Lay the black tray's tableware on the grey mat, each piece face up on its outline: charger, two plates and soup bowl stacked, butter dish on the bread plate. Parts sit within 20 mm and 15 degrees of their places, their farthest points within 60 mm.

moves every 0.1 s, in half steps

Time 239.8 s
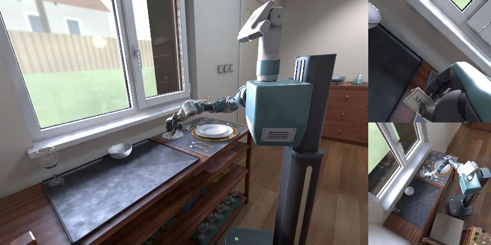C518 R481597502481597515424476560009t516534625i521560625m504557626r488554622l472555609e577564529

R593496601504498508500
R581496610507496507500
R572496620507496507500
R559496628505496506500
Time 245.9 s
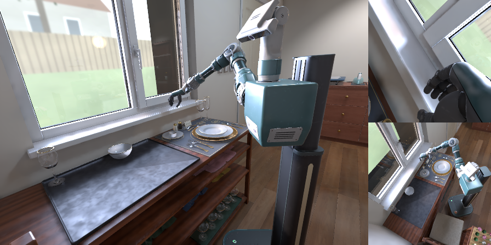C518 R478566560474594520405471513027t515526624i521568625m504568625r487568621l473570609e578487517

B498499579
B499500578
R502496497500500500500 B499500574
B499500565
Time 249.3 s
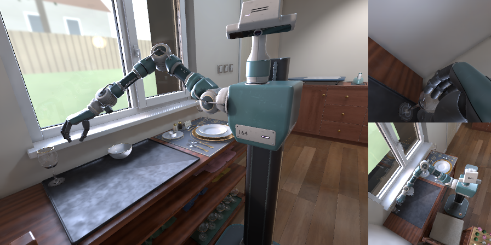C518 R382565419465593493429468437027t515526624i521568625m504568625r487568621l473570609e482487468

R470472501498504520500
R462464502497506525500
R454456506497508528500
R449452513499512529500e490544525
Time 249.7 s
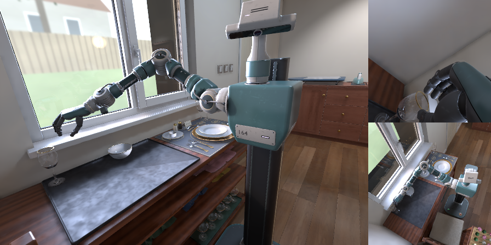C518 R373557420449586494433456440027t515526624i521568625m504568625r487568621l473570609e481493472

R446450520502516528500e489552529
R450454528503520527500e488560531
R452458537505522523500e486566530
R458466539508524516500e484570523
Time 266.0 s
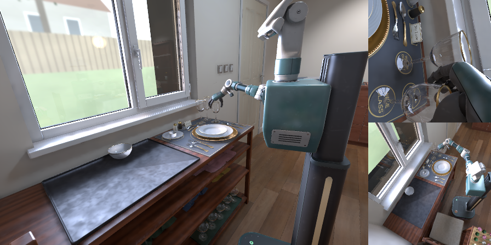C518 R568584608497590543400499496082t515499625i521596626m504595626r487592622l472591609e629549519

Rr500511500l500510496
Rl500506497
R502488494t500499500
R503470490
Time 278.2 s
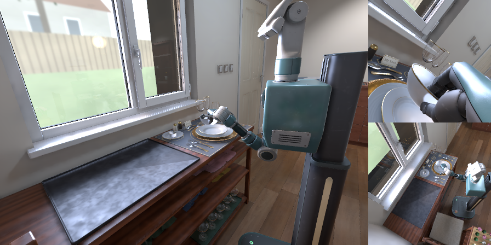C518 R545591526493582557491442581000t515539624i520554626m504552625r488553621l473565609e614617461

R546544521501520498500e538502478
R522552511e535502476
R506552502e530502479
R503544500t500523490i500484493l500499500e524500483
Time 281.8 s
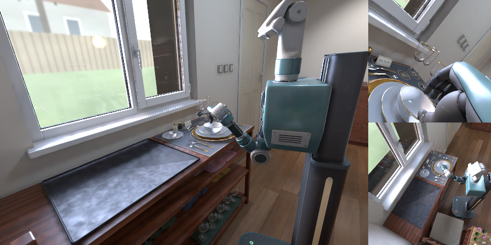C518 R540581512498582558497442582026t515526625i521568625m504567625r487568622l472570609e601618457

R431432424
R445442436
R460458452
R480476473
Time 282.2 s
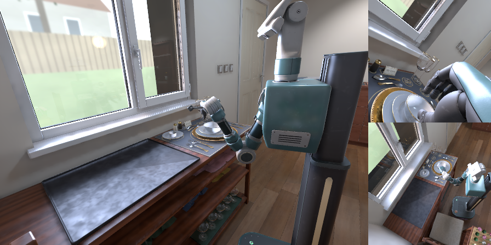C518 R530571500498582558497442582026t515526625i521568625m504567625r487568622l472570609e580614454

hold
hold
R501500498
hold
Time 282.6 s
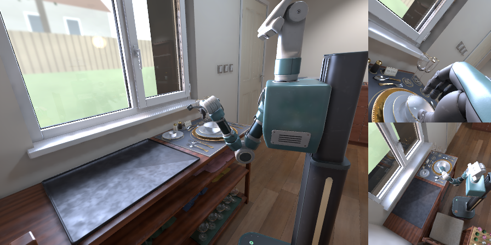C518 R530571500498582558497442582026t515526625i521568625m504567625r487568622l472570609e579613454

hold
hold
hold
hold
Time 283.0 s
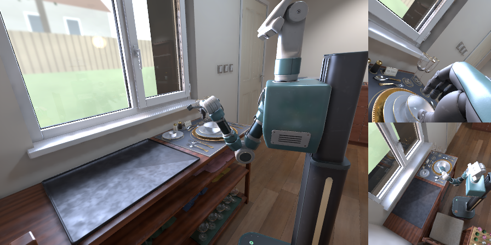C518 R530571500498582558497442582026t515526625i521568625m504567625r487568622l472570609e579613454

hold
hold
hold
hold
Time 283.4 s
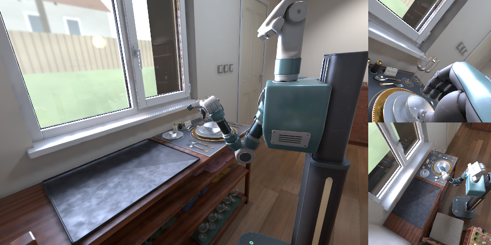C518 R530571500498582558497442582026t515526625i521568625m504567625r487568622l472570609e579613454

done
